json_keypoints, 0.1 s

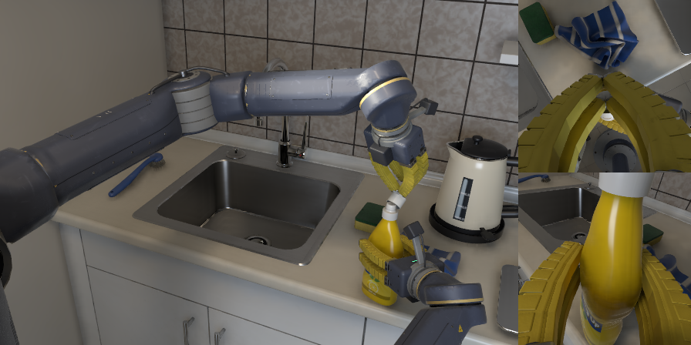R 753 266 1021, 10 98 -18, 100 -10 0, 47. L 788 256 1159, 42 13 -90, 29 -96 0, 0. Camera 170 -430 1642, 37 81 -46, 91 -41 0
{"right": {"points": [741.2, 148.0, 1042.4, 719.5, 268.9, 1021.2, 785.9, 262.4, 1021.4]}, "left": {"points": [737.8, 240.4, 1266.3, 791.3, 246.2, 1158.6, 785.5, 265.4, 1158.6]}}

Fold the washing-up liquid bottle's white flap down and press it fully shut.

{"right": {"points": [741.1, 148.1, 1042.3, 720.8, 268.8, 1021.1, 785.0, 262.4, 1021.3]}, "left": {"points": [727.9, 237.4, 1264.5, 781.2, 243.0, 1156.6, 775.3, 262.4, 1156.6]}}
